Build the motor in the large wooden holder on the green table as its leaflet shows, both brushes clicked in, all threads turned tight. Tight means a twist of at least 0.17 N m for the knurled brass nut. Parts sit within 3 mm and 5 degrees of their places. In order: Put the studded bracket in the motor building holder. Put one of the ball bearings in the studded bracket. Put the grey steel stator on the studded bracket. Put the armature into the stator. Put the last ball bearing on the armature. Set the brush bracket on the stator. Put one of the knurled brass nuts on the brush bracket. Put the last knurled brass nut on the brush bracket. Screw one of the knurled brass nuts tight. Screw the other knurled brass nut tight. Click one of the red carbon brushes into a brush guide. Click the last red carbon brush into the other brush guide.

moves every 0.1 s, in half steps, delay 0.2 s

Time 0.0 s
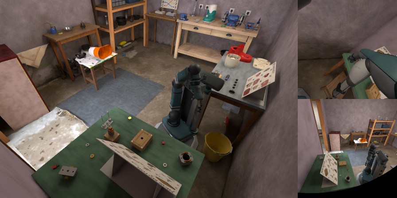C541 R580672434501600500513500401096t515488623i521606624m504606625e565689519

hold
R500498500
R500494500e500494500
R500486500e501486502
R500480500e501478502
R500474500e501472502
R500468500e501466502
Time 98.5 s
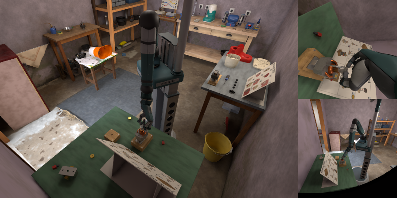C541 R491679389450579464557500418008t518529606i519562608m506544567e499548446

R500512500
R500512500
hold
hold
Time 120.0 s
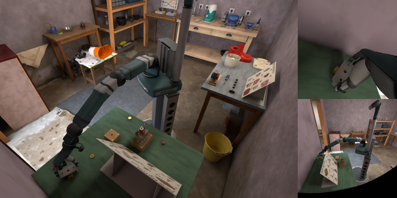C541 R394706338515597480419500441054t515499625i515593626m506545563e454623435

R508452508
R519442518
R538438533500498500500
R555440549
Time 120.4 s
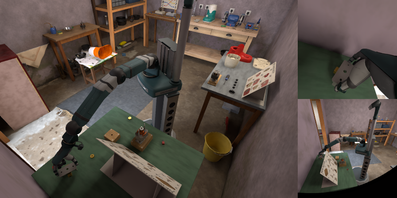C541 R394701338515597480419500441054t515499625i515593626m506545563e455617436

R569440562500496500500
R577444568
R580448572501496498500
R580450574501496498500
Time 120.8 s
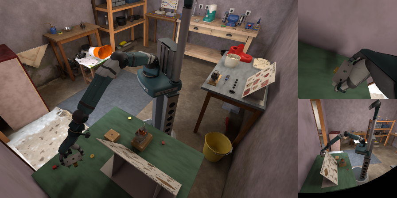C541 R405688348514597479420499440054t515499625i515593626m506545563e460592441

R580450574502496499500
R580450572502494499500
R581450569501494498500
R584448566501494498500
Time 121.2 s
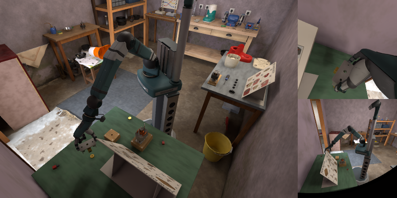C541 R423676365515597479422498437054t515499625i515593626m506545563e473568455

R587448561501492498500
R591448554501490498500
R599452544501488498500
R606458533501484498500
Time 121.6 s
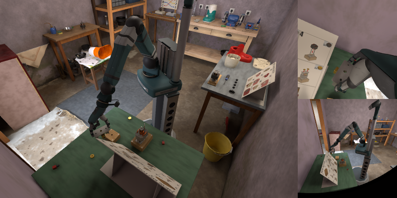C541 R440666379516596479425498434054t515499625i515593626m506545563e484555469

R612466523499482498500
R616474516499478498500
R620486513501476498500
R620498513501476498500
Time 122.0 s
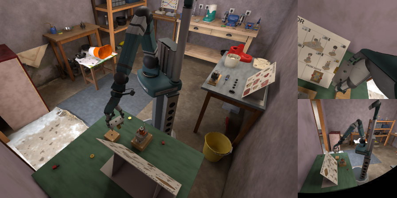C541 R459658385519596481432499427054t515499625i515593626m506545563e492549479

R609514514499478498500
R592528512499480498500
R564536507499486498500
R538534504
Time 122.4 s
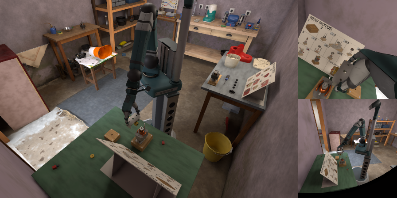C541 R481658389522596484444499417054t515499625i515593626m506545563e499547485

R519522503501496498500
R508508500
R504500499
hold
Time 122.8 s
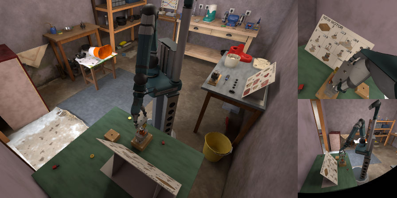C541 R490664391523596486450499414054t515499625i515593626m506545563e500548482

hold
hold
R499500498496502499500
R498504499493504498500
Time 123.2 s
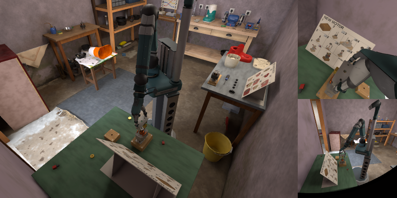C541 R491664391524596486450500413054t515499625i515593626m506545563e500548481

R498516501t502514501m500501499
R500530500
R500536500498500501500
R500534500
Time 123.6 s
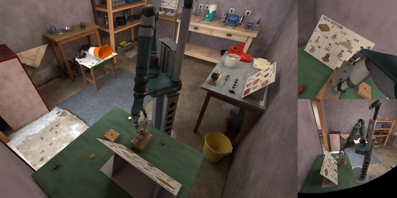C541 R491668390524595483449497414055t516499625i515593626m506545563e499549478

R498526501
R498518501
R498514499
R499514498
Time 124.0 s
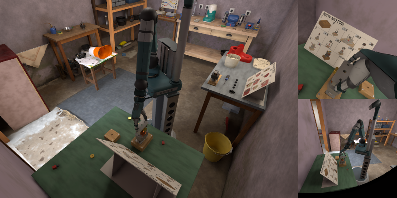C541 R491673390524595482449497414055t516499625i515592626m506546563e498551473

R500514500
R500514500t500515501
hold
hold
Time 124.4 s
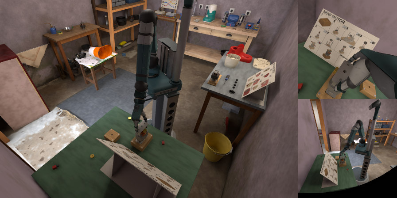C541 R491677390524595482449497414055t516499625i515592626m506546563e498552470

R498500501
hold
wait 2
R498504501
R498508499
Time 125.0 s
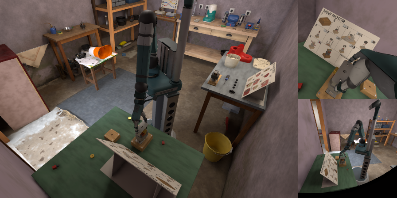C541 R491677390524595482449497414055t515499625i515592626m506546563e497552469

R499510498
R500510500
R498510501
R498510501
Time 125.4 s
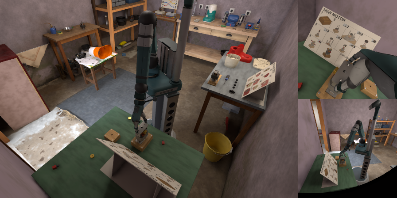C541 R491679390524595482449497414055t515499625i515592626m506546563e497553468

hold
hold
hold
Rt500511501i501490501
Rt500504500i500497500
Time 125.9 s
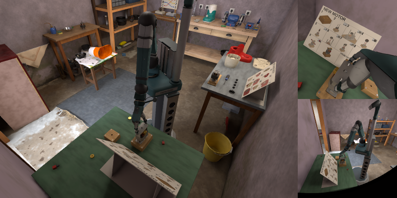C541 R491680390524595482449497414056t515498624i515593626m506546563e497554467

Rt500499500i500501500
Rt500497500i500503500
Rt500495500i500505500
Rt500494500i500507500m500499505
R500500500t500496500m500498507
Rt500499500m500498507
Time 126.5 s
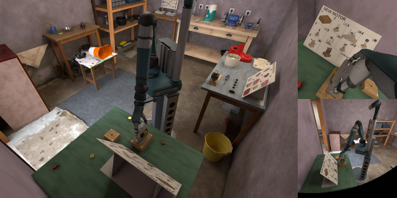C541 R491680390524595482449497414062t515494624i515598626m506545563e497554466

Rm500500506
R500494500m500500505
R500484500
R500470500
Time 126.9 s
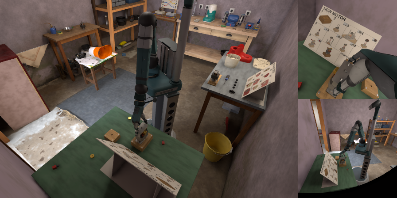C541 R491680390524595482449497414065t515492624i515600626m506544572e497554467

R501460502
R501460502
R500466500
R499480498
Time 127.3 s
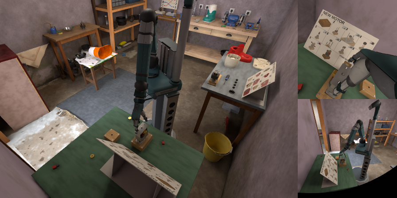C541 R491673390524595482449496414065t515492624i515600626m506543574e498551473

hold
hold
hold
R481504499501502502500t500512500i500491500
R457508495503506503500
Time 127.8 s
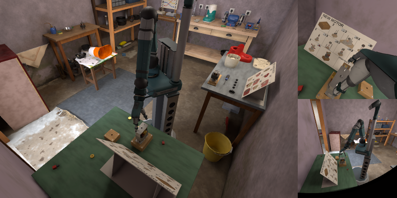C541 R491670390524595482449497414065t515492624i515600626m506543574e499550476

R426516493504508507500t500511500i500491500
R401524494505510509500t500510499i500492499
R385532496508510512500t500512500i500490500
R377540496508508514500t500512500i500490500
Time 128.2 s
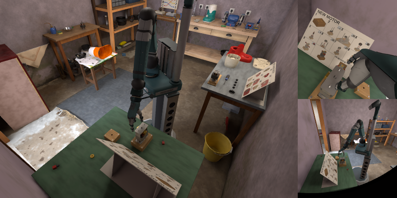C541 R482672389521596483446497416048t515503625i515590626m506543574e496551473

R377550490511502516500t500511500i500489500
R379558483513496517500t500502500i501496500
R385562467513490519500t501513498i502485498m500500498
R393562448513488517500t500502500i500496500m500500501
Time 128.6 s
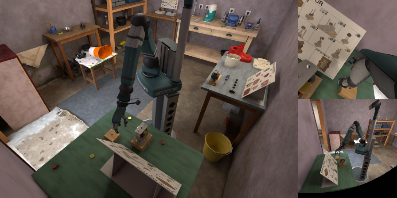C541 R459680387511599488442496419029t515517624i515578626m506543574e486557464

R397560435511488516500t500499500m500500501
R403556427509488512500t499497501
R410552427509490510500
R418546435506492509500t500501500
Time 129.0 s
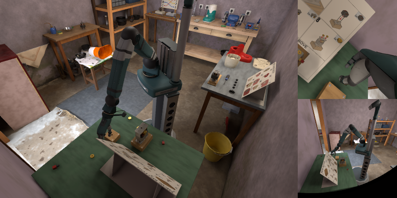C541 R434695376500600499450499414021t515521624i515571626m506543574e471575448

R437538453502494508500
R461528469
R481514484
R493504496
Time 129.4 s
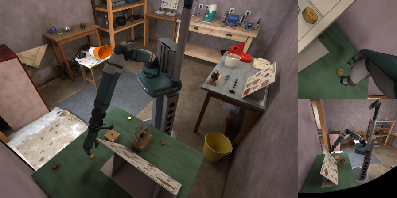C541 R420703365495600504454501411021t515521624i515572626m506543574e465586442

hold
R501500502500500500500
hold
R500502500
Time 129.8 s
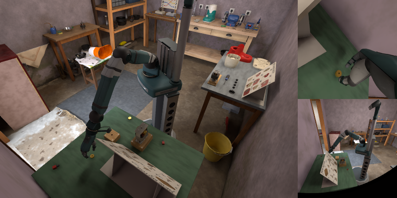C541 R417705363494600503454500411021t515521624i515572626m506543574e463589441

R500510500
R502522499500498500500
R501530498
R499532498
R500528500500500500500
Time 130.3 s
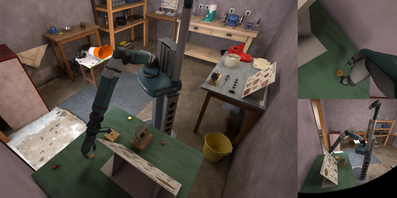C541 R417707363494600503454500411021t515521624i515572626m506543574e463591440

R501520502
R501510502
R500504500
hold
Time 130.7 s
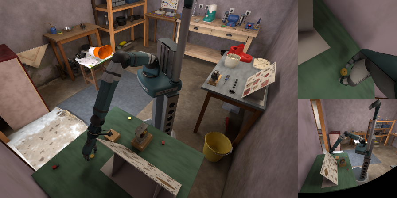C541 R417713363494600504455501411021t515521624i515572626m506543574e462595438

Rt500506500i500493500
Rt500512500i500488500
Rt500503500i500497499
Rt501505499i501493498m500500499
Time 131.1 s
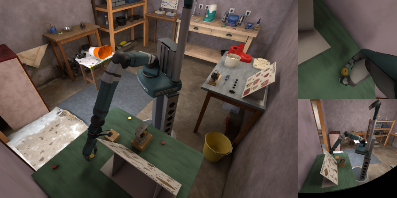C541 R417714363494600504455500411017t515524624i515569626m506543574e462595438

Rt501508498i502490497m500500497
Rt500510498i501490498
Rt500509498m500500497
Rm500500497
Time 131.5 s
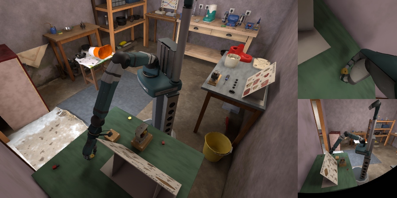C541 R417714363494600504455500411009t516529624i516562625m506544573e462595438

Rm500500497
Rm500500497
hold
R500496500m500500497
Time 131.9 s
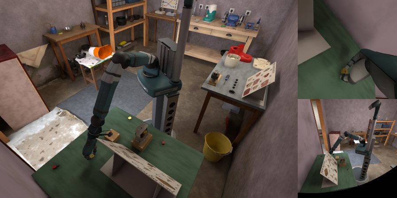C541 R417714363494600504455500411008t515530624i515562625m507544569e462595438

R500484500
R501472502m500500497
R508464508
R521462515500498500500m500501498
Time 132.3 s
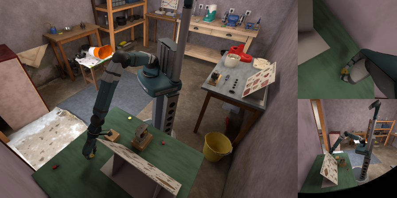C541 R417712362494600503455500411008t515530624i515562625m507544566e462595439

R539456529500496500500
R556452545500494500500
R569448554502494499500
R574446559502494499500
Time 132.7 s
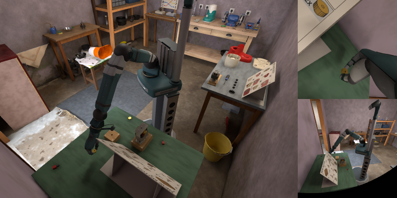C541 R425702368493600503457500410009t515530624i515562625m507545564e467582444

R577442556502492499500
R580438551502492499500
R586436541502490499500
R589436530502486499500
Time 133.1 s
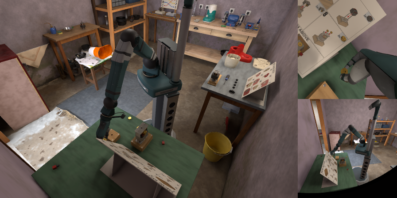C541 R438691379493600503461500408009t515530624i515562625m507545564e474570451

R593442514502484499500
R599446504501482498500
R605454498502478499500
R611462497502476499500
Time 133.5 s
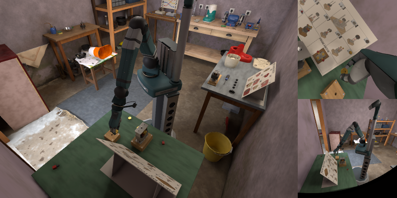C541 R457679384493600502471500404009t515530624i515562625m507545564e485558462

R609472497501478498500
R601482499501480498500
R579492499500482500500
R556502501500488500500
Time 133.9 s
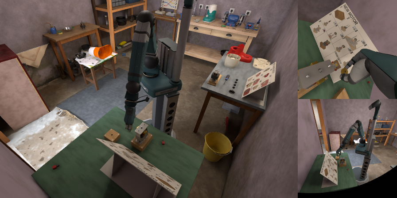C541 R480671384493600502488501401009t515530624i515562625m507545564e496552470

R531504500
hold
R506500498
R504500499500500500500
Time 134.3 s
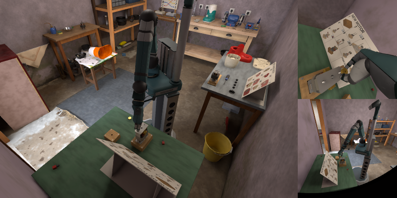C541 R487672384493600501494501400009t515530624i515562625m507545564e498552470

hold
hold
R500504500500500500500
R500510500
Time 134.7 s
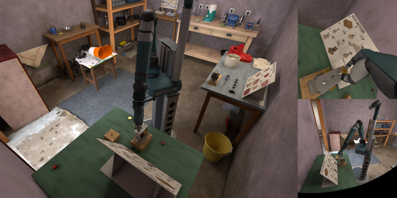C541 R487672384493600501494501400009t515530624i515562625m507545564e498552470

R500512500
R500512500
R501512502
R501512502
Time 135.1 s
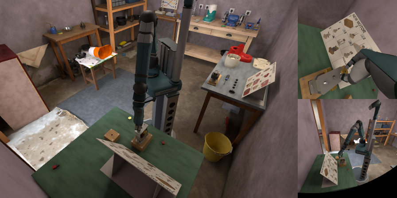C541 R487674384493600501494501400009t515530624i515562625m507545564e498553468

hold
hold
hold
Rt500504499i501496499
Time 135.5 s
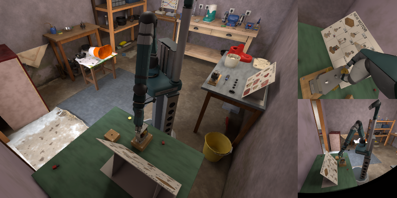C541 R487676384493600501494501400009t515530624i515562625m507545564e498553467

Rt500499500i500499500
Rt500498500i500502500
Rt500496500i500504500
hold
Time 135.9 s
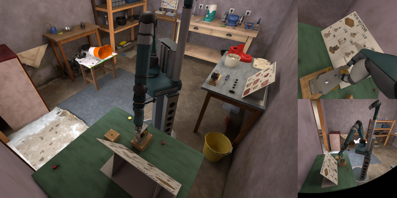C541 R487676384493600501494501400011t515528624i515564626m507545564e498553467

Rt500498500i500503500m500500501
Ri500502500m500499505
Rm500500506
R500496500i500501500m500500506
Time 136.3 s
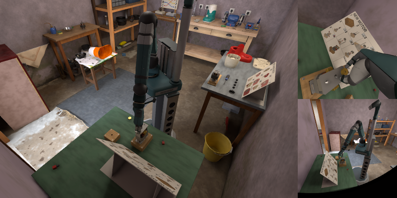C541 R487675384493600501494501400015t515525624i515568625m507544565e498553467

R500490500
R500478500
R500464500m499500502
R500460500
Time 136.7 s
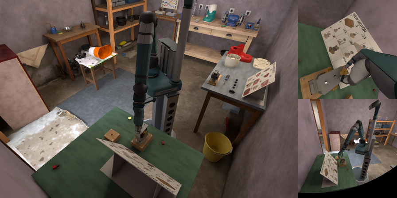C541 R487673384493600501494501400016t515525624i515569625m507544571e498553469

R500462500m500500502
R498474501m500500502
hold
R500498500
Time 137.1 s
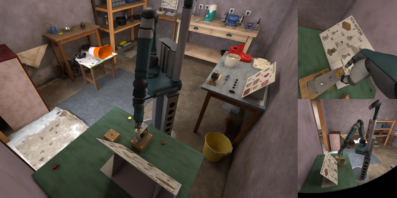C541 R487666384493600501494500400016t515525624i515569625m506544573e499550474

hold
hold
R495500505501506496500t501496500i500503500
R490502509504514491500
R485508514508526483500t500497500
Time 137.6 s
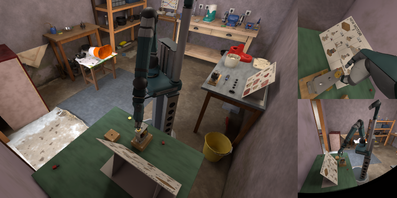C541 R487666384493600501494501400016t515525624i515569625m506544574e499550474

R481512520512538476500
R472518528515552471500
R466522534518562466500
R463526541522572465500
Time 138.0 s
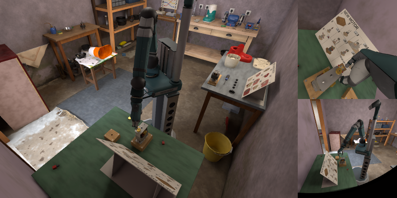C541 R485667387505600507476507403021t515522624i516572625m506544574e498550474

R464526543522576465500
R465528545522580467500
R466528549523580471500
R466530551524580473500
